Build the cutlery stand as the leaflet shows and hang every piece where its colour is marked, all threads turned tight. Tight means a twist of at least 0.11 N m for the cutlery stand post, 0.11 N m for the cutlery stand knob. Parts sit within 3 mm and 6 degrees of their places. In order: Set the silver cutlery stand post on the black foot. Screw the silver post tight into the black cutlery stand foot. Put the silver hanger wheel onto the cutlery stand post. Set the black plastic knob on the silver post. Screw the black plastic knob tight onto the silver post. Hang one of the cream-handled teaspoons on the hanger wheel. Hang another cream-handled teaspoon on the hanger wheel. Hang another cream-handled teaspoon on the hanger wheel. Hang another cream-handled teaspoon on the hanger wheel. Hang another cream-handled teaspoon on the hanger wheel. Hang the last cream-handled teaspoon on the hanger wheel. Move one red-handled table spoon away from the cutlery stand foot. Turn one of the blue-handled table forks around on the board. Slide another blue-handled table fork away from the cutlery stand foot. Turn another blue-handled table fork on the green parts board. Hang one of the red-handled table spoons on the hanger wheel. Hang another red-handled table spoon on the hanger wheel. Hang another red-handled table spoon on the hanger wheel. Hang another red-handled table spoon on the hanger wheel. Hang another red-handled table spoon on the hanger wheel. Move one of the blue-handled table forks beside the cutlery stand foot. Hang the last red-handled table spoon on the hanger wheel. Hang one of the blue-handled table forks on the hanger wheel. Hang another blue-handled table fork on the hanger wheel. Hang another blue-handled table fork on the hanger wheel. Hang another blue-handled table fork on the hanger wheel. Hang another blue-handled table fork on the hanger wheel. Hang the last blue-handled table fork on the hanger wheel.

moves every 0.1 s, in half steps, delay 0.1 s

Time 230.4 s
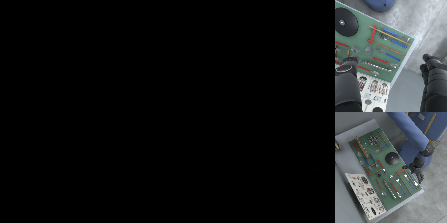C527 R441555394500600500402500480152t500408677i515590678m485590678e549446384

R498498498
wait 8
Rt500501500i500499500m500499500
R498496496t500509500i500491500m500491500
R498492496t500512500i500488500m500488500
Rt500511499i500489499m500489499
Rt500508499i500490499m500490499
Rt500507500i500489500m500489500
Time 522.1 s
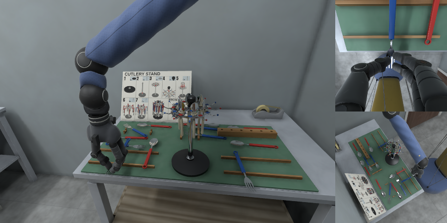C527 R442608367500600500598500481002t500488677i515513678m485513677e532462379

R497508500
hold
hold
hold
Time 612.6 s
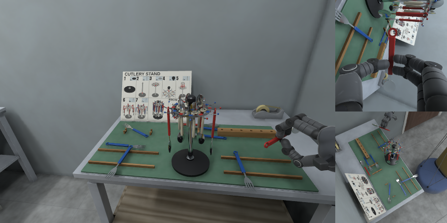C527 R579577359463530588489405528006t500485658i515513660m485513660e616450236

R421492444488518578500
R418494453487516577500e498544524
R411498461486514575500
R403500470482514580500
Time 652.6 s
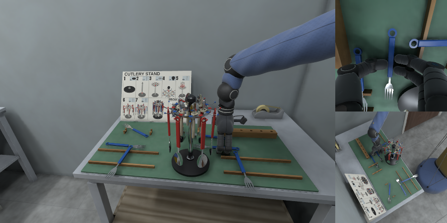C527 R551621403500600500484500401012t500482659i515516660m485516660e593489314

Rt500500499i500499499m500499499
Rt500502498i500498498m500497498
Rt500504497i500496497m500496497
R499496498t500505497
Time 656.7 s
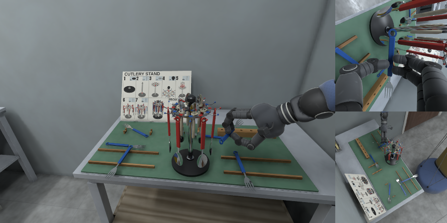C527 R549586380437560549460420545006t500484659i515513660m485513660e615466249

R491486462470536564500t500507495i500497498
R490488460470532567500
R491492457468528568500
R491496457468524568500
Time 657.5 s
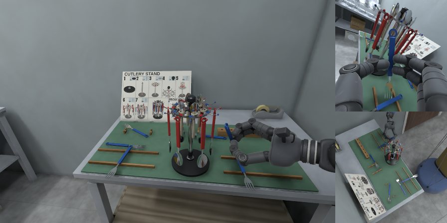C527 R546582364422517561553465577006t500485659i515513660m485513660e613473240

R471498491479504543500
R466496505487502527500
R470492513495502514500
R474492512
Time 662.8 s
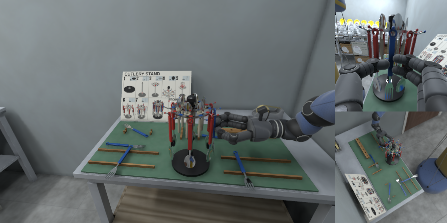C527 R535579379401501514514499599006t500485658i515513661m485513661e605492275

Rt500498500i500503500m500503500
Rt500496500i500504500m500504500
Rt500497500
hold
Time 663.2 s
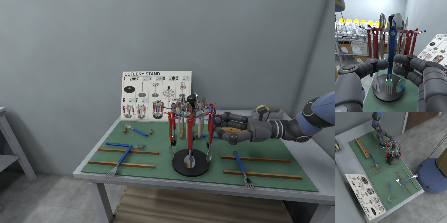C527 R536579379401501515515499599011t500482659i515516661m485516661e605492275

Ri500501499
Ri500500499m500500499
hold
hold
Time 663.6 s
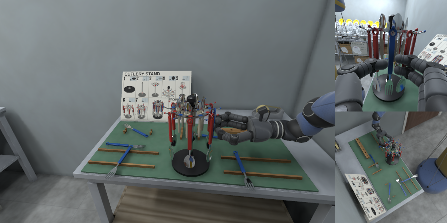C527 R536579379401501515515499599013t500481658i515517660m485517660e605492274

hold
R510496497
R522496496
R540492500504500495500
R552488509509498488500
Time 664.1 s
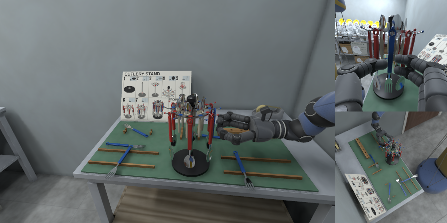C527 R538579379401501515515499599013t500481658i515517660m485517660e606491275

R550482528515498479500
R541480542519496471500e504456549
R534478549521494465500e500462554
R525478564525490459500e494460562
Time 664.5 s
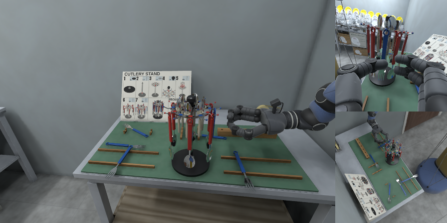C527 R549577385402513514513488598013t500481658i515517660m485517660e608483281

R513476575528488454500e495464564
R502478590532482449500e484472572
R493484605536478444500e476486585
R473492615539470441500e468484601
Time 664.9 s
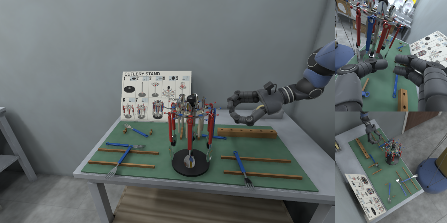C527 R554574401410541513497465594013t500481658i515517660m485517660e607476292

R454498616538466440500e464474609
R438502611536462444500e456470615
R423508604532458446500
R410516594529456449500
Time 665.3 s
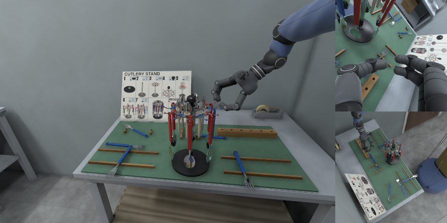C527 R547575426430571509458450576013t500481658i515517660m485517660e600471313

R399518585527454453500
R391522571524452455500
R382526560521448457500e410482617
R379530545517448463500e403484614
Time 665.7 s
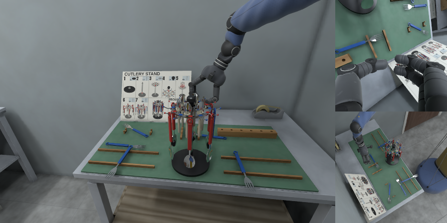C527 R527580444456590505421458545013t500481658i515517660m485517660e585467337

R373534534515446466500e397492603
R371538521512446469500e393498594
R371538511510446473500e391500585
R372540498508446477500e393504574
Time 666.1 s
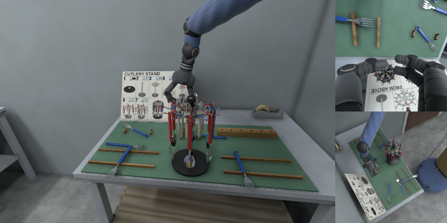C527 R502588453478598502403478504013t500481658i515517660m485517660e565463359

R372540488506444481500e391510568
R376542477504444482500e396514557
R379546468504444485500e398516551
R391550464502446489500e405516543
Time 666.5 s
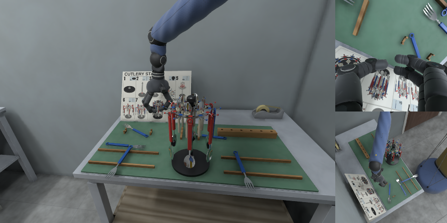C527 R476598451492600500407493463013t500481658i515517660m485517660e543464374

R407552465501452492500
R427554469501464494500
R453550480500478497500
R474542489500488500500
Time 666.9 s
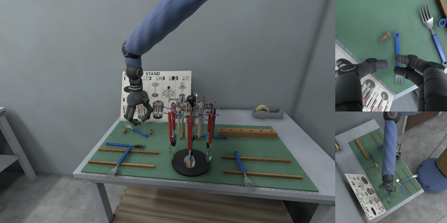C527 R456610444500600500426500433013t500481658i515517660m485517660e525468381

R488530494
R498514497
R498504497502500499500
hold
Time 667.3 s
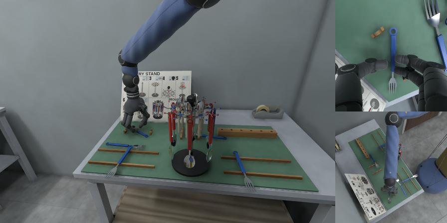C527 R453617443500600500430499429013t500481658i515517660m485517660e521473381

hold
hold
R499498496500498500500
R498500494500494500500
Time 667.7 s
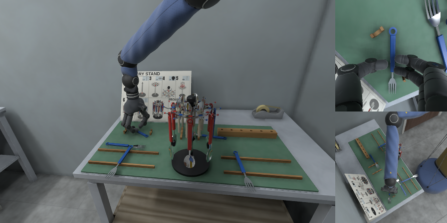C527 R452617443500600500430500429013t500481658i515517660m485517660e521473382

R497502492500494500500
R496504491500492500500
R497504492
R499506496
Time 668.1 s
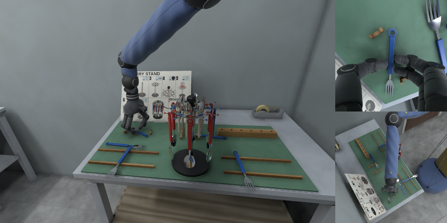C527 R452618442500600500434500425013t500481658i515517660m485517660e521473381

R499508498
R499510498
R498508497
R498508497
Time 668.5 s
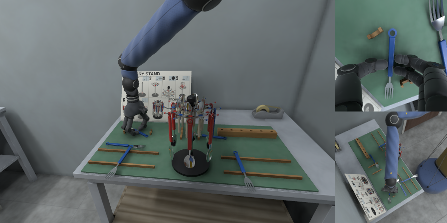C527 R452621441500600500434500425013t500481658i515517660m485517660e520475381

R499508498
R499496498
Rm500500501
hold
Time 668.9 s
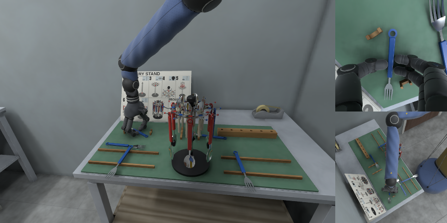C527 R452621441500600500434500425013t500481658i515517660m485517660e520475381

hold
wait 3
R497496500t500504500i500496500m500496500
Rt500505500i500495500m500495500
R499496498i500495500m500495500
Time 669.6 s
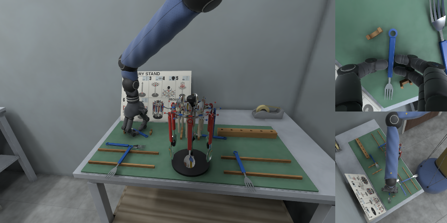C527 R452621441500600500434500425012t500482658i515517660m485517660e520475381

Rt500500499i500500499m500499499
Rt500502498i500498498m500498498
Rt500504497i500497497m500497497
Rt500505497i500496498m500496498
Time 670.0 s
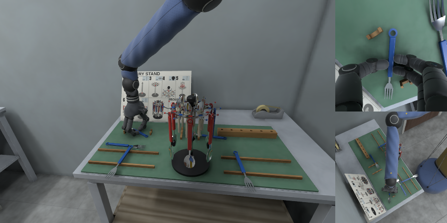C527 R452621441500600500434500425009t500483658i515515660m485514660e520475381

hold
Rt500503499i500498500m500497499
Rt500502500m500498500
hold
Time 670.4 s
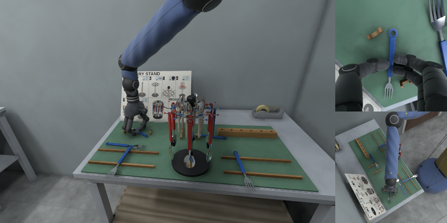C527 R452621441500600500434500425007t500484658i515514659m485514660e520475381

R499494498m500498499
R499488498
R497474500
R497462500t500503498i500498499m500497499
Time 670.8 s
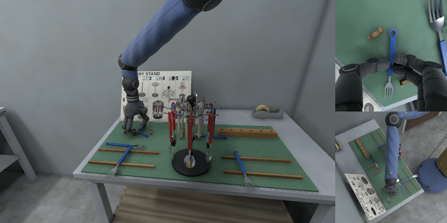C527 R452620441500600500434500425006t500485658i515513660m485513660e521474381

R499458498i500497499
R498460497t500504498
R497470500i500496499m500496499
R497482500t500505497i500496498m500496498
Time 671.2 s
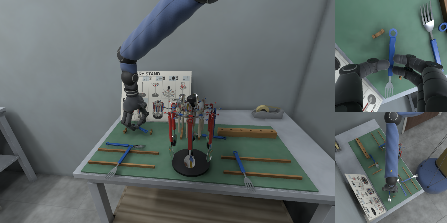C527 R452612441500600500434500425006t500485658i515513660m485513660e524470381

Rm500495498
Rt500506497i500496498
hold
hold
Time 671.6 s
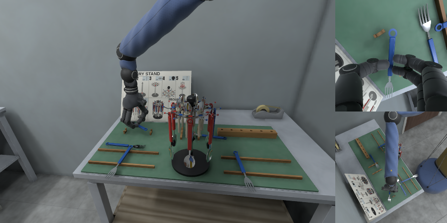C527 R452610442500600500434500425006t500485658i515513660m485513660e524469381

R512492503505506504500
R533486511512516506500
R560478520520530513500
R577472527526540518500e618496445
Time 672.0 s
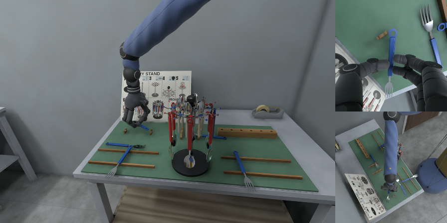C527 R456609443498600504430502429006t500485659i515513660m485513660e530468379

R592468534529546523500e627488433
R596464536531548525500e626498422
R601464532529550529500e629514405
R602468524528548531500e625528393
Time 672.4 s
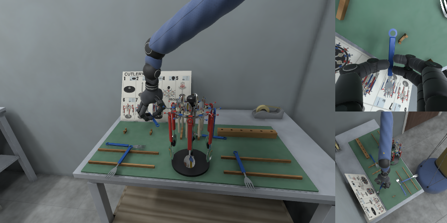C527 R474603451488596526410501456006t500485659i515513660m485513660e556466365

R606470516528548534500e618532383
R612470507526548538500e612530375
R616470499524546542500e602530369
R619470489522544546500e592532365
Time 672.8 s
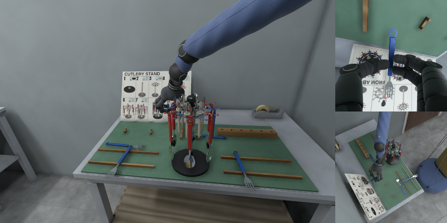C527 R497596455480585549402483490005t500485659i515513660m485513660e580471342

R623470481521544549500e582528362
R623470468519542553500e572524362
R617472456518540554500e561520368
R616474444514538556500e552514372
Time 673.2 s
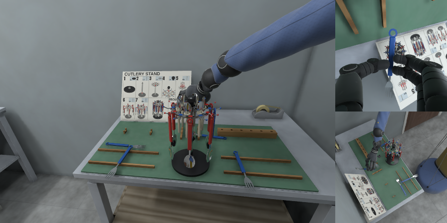C527 R523590452472568567415450516005t500485659i515513660m485513660e598476313

R608474435513534558500e542510379
R604476423510532557500e536504384
R595476413508530558500e529500391
R581478405507526560500e523494401
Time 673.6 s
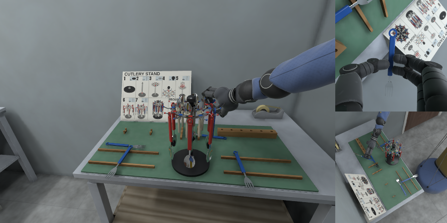C527 R547584439467550580449419530006t500485659i515513660m485513660e608476287

R574482395505524561500
R563484386504522562500
R548484383502520560500
R533486376500518560500
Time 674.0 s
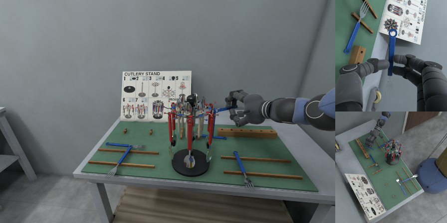C527 R563580417465533587495406534006t500485659i515513660m485513660e613473265

R519488374498514561500
R502490372496512562500
R486494371495512561500e501494464
R468498377494510562500
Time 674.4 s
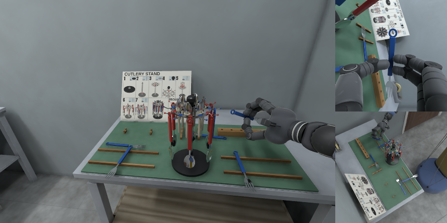C527 R568577390463520591540415535006t500485659i515513660m485513660e614469250

R452500381494508562500
R435504389491506559500
R421506397490504560500
R407512415488504558500
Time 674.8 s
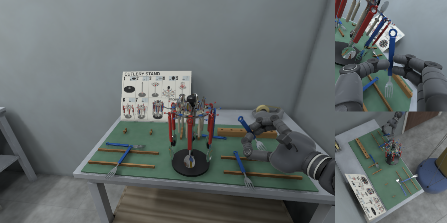C527 R559577365464510593575444536006t500485659i515513660m485513660e614469244

R395518429487504557500
R394518451486502552500
R405516476491500544500e483562517
R424508502493500530500
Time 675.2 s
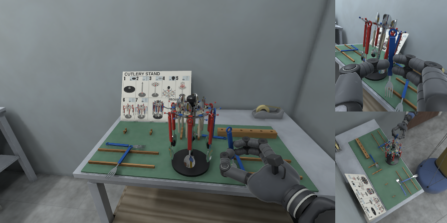C527 R538580350464505593591483537006t500485659i515513660m485513660e612479243

R444500519496500518500
R469494523499500508500
R483494518
R492494509
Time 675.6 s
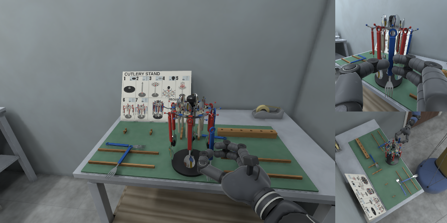C527 R527581353464502593593500536006t500485659i515513660m485513660e609487247

hold
R499496498
hold
R497496500
R497488502
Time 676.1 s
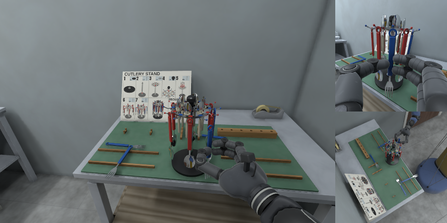C527 R526581354463502593593500537006t500485659i515513660m485513660e609487247

R495480506500502500500
R493478510500504500500
R491482514
R487488517502502499500
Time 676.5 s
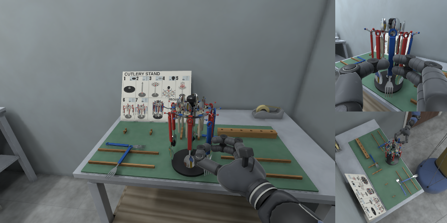C527 R525578356465502593593500535006t500485659i515513660m485513660e610486247

R489494518
R490500517
R492504516
R494504512
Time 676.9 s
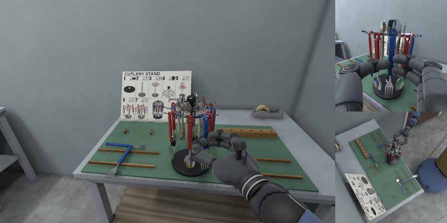C527 R523577360465501594594499535006t500485659i515513660m485513660e609488249

R493502508
R495500504
hold
hold
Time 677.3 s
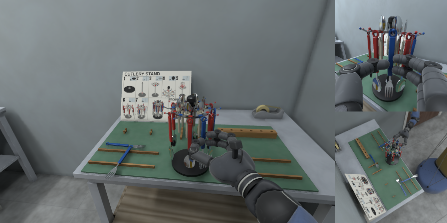C527 R523578362465501594594499535006t500485659i515513660m485513660e608489250

hold
R500498500499498498500m500496498
R504500502499494498500t500505497i500497499m500497499
R511498504500484500500
R516498508500476500500
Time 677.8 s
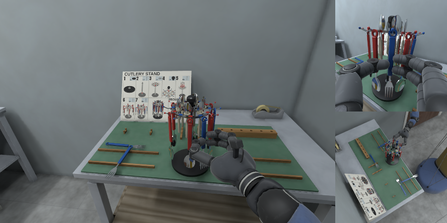C527 R523578363464502593593499536006t500485659i515513660m485513660e609488250

R521498512500468500500t500504497
R522498516500462500500
R527496523499456498500
R529496526497452500500i500498499e507474530
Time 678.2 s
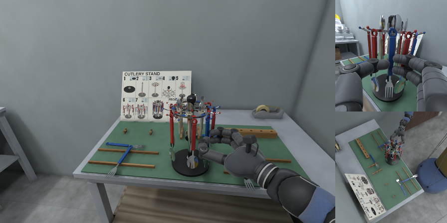C527 R527579365444501583583499556006t500485658i515513661m485513661e611481251

R527496530497448500500
R522496533499448498500
R521496535500448500500
R516496535500450500500
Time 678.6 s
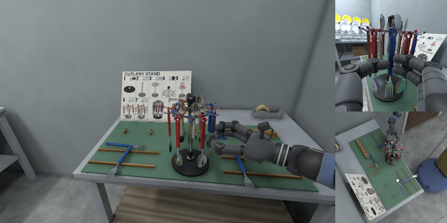C527 R532579371418502557557499582006t500485658i515514661m485513661e612478258

R511496534499452498500
R508494534499456498500
R503494528499464498500
R499496523499472498500
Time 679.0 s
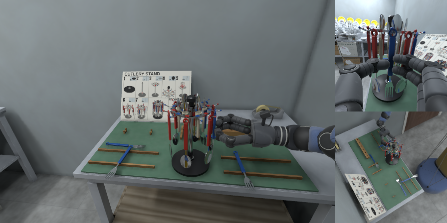C527 R535579377404502527527499596006t500485658i515514661m485513661e610481273

R499496516500480500500
R499496508502488499500t500503498
R498498497500500497500
R497500490499508498500
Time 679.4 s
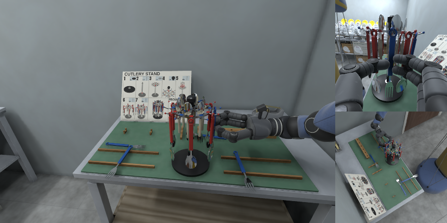C527 R535579381401502512512499599006t500485658i515514661m485513661e607481284

R497498490500508500500i500497498m500497498
R496498495
hold
hold
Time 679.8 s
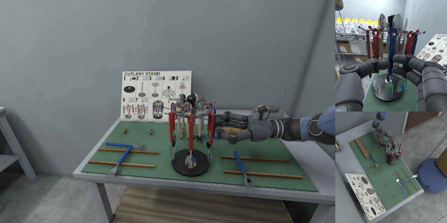C527 R535579379401502516516499599006t500485658i515513660m485513661e608481281

R498498501499502498500
R500500500t500502499i500498499m500498499
Rt500501500i500499500m500499500
Rt500499500i500501500m500501500
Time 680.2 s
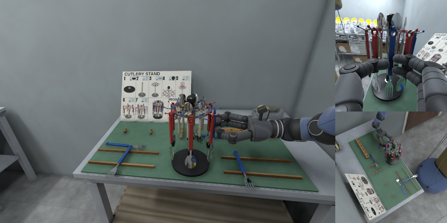C527 R536579380401503517517500599006t500485658i515513660m485513661e608481281

Rt500498500i500503500m500503500
Rt500496500i500504500m500504500
Rt500497500
hold
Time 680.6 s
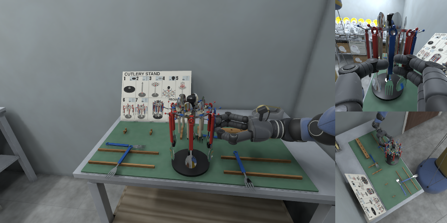C527 R536580380401503517517500599010t500483658i515516660m485515661e608481281

hold
Rm500500499
hold
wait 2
R508496497
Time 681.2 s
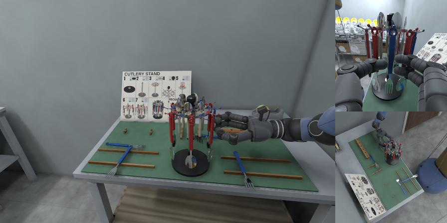C527 R536580380401503517517500599013t500481658i515517661m485517660e608481281

R522496493502502499500
R538496491506500495500
R547496490516498491500
R541500492533496483500
